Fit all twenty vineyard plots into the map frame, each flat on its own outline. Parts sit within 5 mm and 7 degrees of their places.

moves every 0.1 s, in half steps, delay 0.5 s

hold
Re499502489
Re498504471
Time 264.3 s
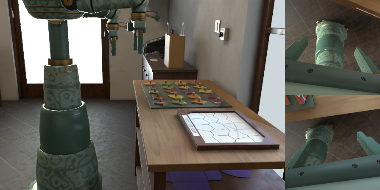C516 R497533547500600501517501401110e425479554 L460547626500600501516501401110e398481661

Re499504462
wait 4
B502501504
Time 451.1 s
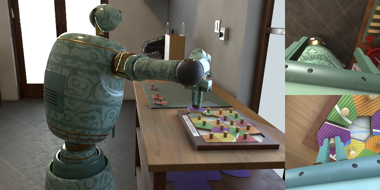C516 R564595540500600501581500442014e541540470 L440687656499600500600501491110e393623602

R497508499
hold
R498502501
hold
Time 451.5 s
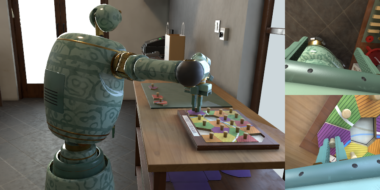C516 R564599540500600501581500442014e541541471 L440687656499600500600501491110e393623602

hold
R499500498500500500522
hold
hold
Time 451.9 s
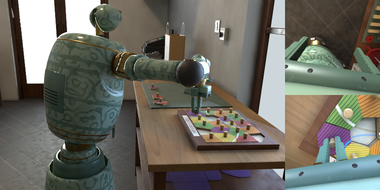C516 R564600540500600501581500441014e541541471 L440687656499600500600501491110e393623602

hold
R498494501
R498482501
R499470505
R498458513
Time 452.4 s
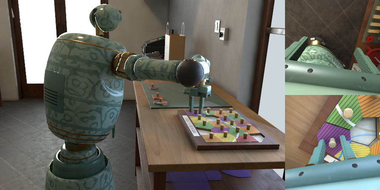C516 R564601540500600501581500441036e541541471 L440687656499600500600501491110e393623602

R492458530500502500500
R486466552500506500500
R478478575500508500500
R469490596500510500500
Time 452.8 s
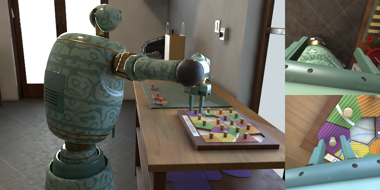C516 R564598540500600501581500441036e541540471 L440687656499600500600501491110e393623602

R462498607500512500500
R455500611501512502500
R450500609501512502500
R446500607500512500500
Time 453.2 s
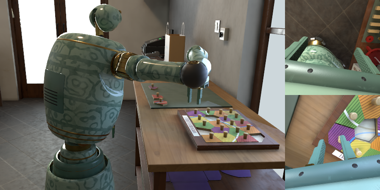C516 R561591548500600501579500439036e546543475 L440687656499600500600501491110e393623602

R439502604502512499500
R436506601502514499500
R432510599501514502500
R428514596501512502500
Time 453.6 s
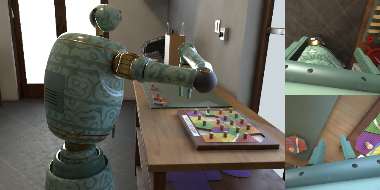C516 R553590570500600500574500433036e561553497 L440687656499600500600501491110e393623602

R428516585503512501500e487508606
R437514571503510501500e483510591
R451512551503508501500e482508565
R466510533e487506542
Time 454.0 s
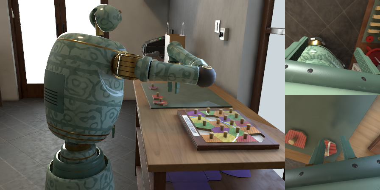C516 R540591592501600500568499427036e567554524 L440687656499600500600501491110e393623602

R482506517501504502500e493506520
R492502507501502502500
hold
hold
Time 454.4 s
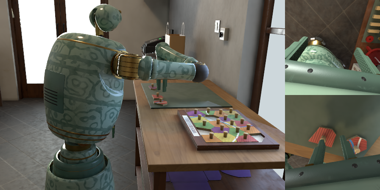C516 R527594609500600500562499422036e565555547 L440687656499600500600501491110e393623602

hold
R502508499
R502518499
R501526497
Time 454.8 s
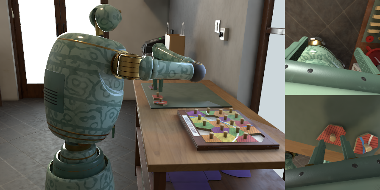C516 R523595612500600500561500421036e563555553 L440687656499600500600501491110e393623602

R499528498
R500522500
R500514500500500500464
hold
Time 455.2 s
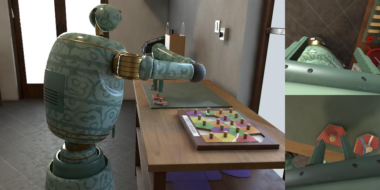C516 R523596612500600500561501421036e563556553 L440687656499600500600501491110e393623602

R499502498
hold
R500500500
R500488500
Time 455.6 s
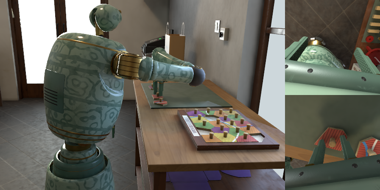C516 R524601612500600500561501421031e563560552 L440687656499600500600501491110e393623602

R499472498
R505454493e507468496
R514444485e510462485
R531448466e516464459
R550462446e519472432
R565480424500502500500e518490402
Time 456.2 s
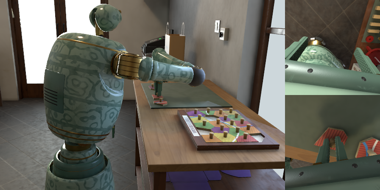C516 R524601612500600500561500421014e563560552 L440688656499600500600501491110e393623602

R575492409e512500380
R579498395499502498500e503504367
R576500390e490502365
R569500387497502499500e477498363
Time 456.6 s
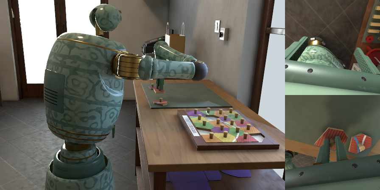C516 R527591609500600501561501421014e565553548 L440687656499600500600501491110e393623602

R563500384
R555500379497502499500
R551500376
R543498374500502500500
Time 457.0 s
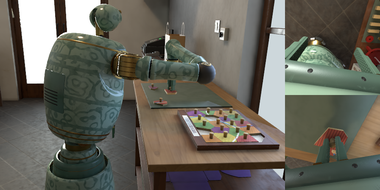C516 R542588591500600501560501420014e567552524 L440687656499600500600501491110e393623602

R538498373500502500500
R530498370497502499500
R521498371497502499500
R514500370e393468425
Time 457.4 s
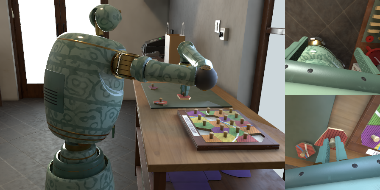C516 R555588567500600501559501419014e560550496 L440687656499600500600501491110e393623602

R508500369500502500500e389482434
R504500369e394494448
R497502370e401500460
R491504388498502501500e413506469
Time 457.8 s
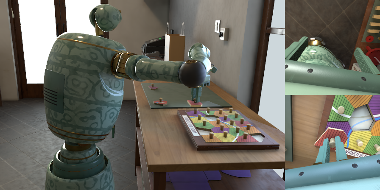C516 R564588540500600501558501418014e542540471 L440687656499600500600501491110e393623602

R490508409e434510480
R493510435
R496510461
R496510481
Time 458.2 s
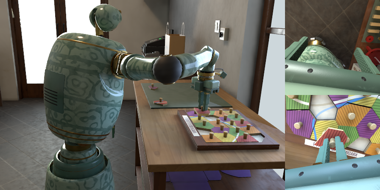C516 R566588513500600501557501418014e519535457 L440687656499600500600501491110e393623602

R499508494
R500506500
hold
hold
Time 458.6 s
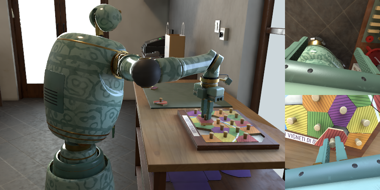C516 R565590493500600501556501417014e504537452 L440687656499600500600501491110e393623602

hold
R501510502
R501520502500502500500
R500524500
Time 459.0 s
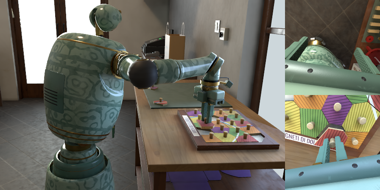C516 R565592491500600501556501417014e503538452 L440687656499600500600501491110e393623602

R500520500
R500516500e499516498
R500514500
R500512500
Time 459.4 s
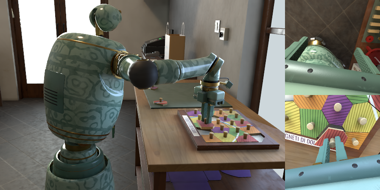C516 R565593491500600501556501417014e503538452 L440687656499600500600501491110e393623602

R497510499
R499508498
R500506500
hold
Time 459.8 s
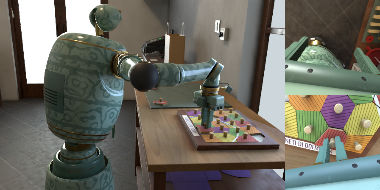C516 R565598491500600501555501417014e503541452 L440687656499600500600501491110e393623602

hold
R498500501500500500522
hold
hold
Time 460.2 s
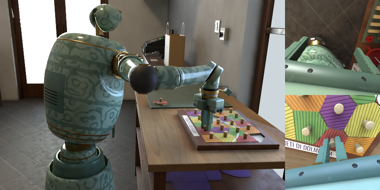C516 R565600491500600500556500417014e503542452 L440687656499600500600501491110e393623602

hold
R500494500
R500484500
R500472504
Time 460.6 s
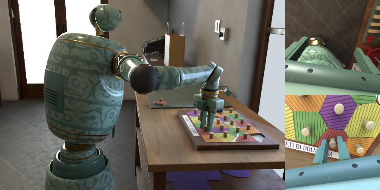C516 R565600491500600501555500417036e503542452 L440687656499600500600501491110e393623602

R502460512
R504458535500502500500e521482504
R507466561500506500500e540482509
R507478588500508500500e564484519
R503490614500510500500e583486529
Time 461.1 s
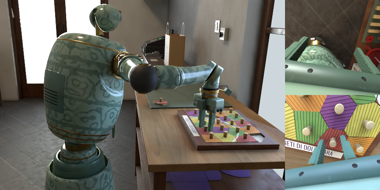C516 R565599491500600501556500417036e503541452 L440687656499600500600501491110e393623602

R496496627500512500500e596494540
R487500631500512500500e600504547
R480500631502512499500e603518559
R470500632502512499500e606534569
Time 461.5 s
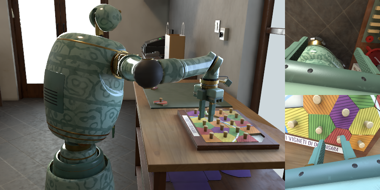C516 R566591498500600501554500416036e508537453 L440687656499600500600501491110e393623602

R458500628502512499500e603546584
R449500625502512499500
R439504620501512502500
R432506615503512501500
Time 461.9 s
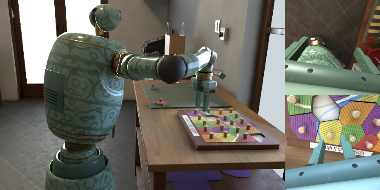C516 R565590523500600500547500412036e527536461 L440687656499600500600501491110e393623602

R420510610502512499500
R413512602502512499500
R415514590503512501500
R423514574501510502500e524496611
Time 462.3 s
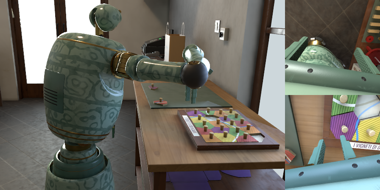C516 R556590550500600500539500408036e549545479 L440687656499600500600501491110e393623602

R438512554501508502500
R460508534
R478504517e501494527
R490502506501502502500
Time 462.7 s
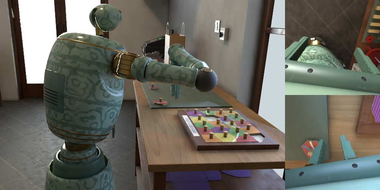C516 R540592573500600500531500405036e564554507 L440687656499600500600501491110e393623602

R498500501
hold
hold
hold
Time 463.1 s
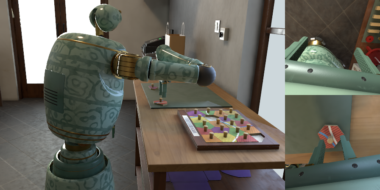C516 R527595585500600500526500404036e567553526 L440687656499600500600501491110e393623602

R499506498
R499516498
R499526498
R499528498
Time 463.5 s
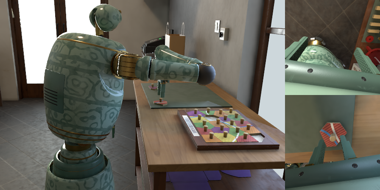C516 R526595586500600500525500403036e567553527 L440687656499600500600501491110e393623602

R499522498
R500514500500500500464
R500506500
hold
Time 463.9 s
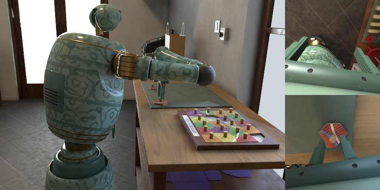C516 R526597586499600500525501403036e567554527 L440687656499600500600501491110e393623602

hold
R500496500
R500486500
R499470498
